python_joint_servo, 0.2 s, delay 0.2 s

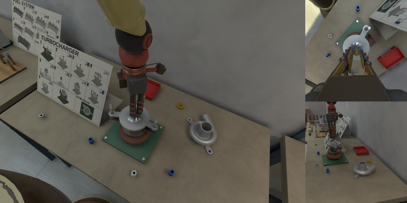R joints 32 15 43 95 0 26 -146, 452 -265 212, 1 0 -100, 92 39 0, 24. Torso joints 412. Base. Camera 115 -308 672, 63 -4 -78, 5 -99 9
arm.servo_j([0.564, 0.259, 0.755, 1.661, 0.004, 0.457, -2.543])
arm.gripper.move(0.024)
torso.move(0.412)
base.move(0.000, 0.000, 0.000)

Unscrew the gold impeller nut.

arm.servo_j([0.561, 0.260, 0.753, 1.660, -0.005, 0.462, -1.666])
